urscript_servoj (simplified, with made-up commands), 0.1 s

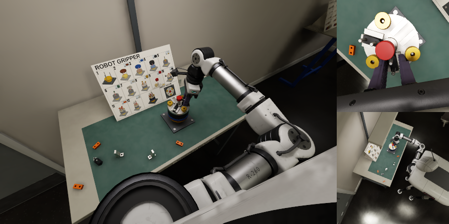R joints 89 86 -80 103 99 -97 -54, 639 -265 990, 1 20 -98, 94 -34 -6, 22. Torso joints 686. Base. Head -21 51. Camera 241 -27 1472, 59 -22 -78, -36 -93 0
servoj([1.5475, 1.4928, -1.4004, 1.7942, 1.7247, -1.6909, -0.9491])
rq_move(203)
set_torso([0.686])
set_base([0.000, 0.000, 0.0000])
set_head([-0.3646, 0.8894])

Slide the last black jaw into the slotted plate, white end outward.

servoj([1.5472, 1.4989, -1.3900, 1.7917, 1.7331, -1.6990, -0.9485])
rq_move(189)
set_base([0.000, 0.000, -0.0003])
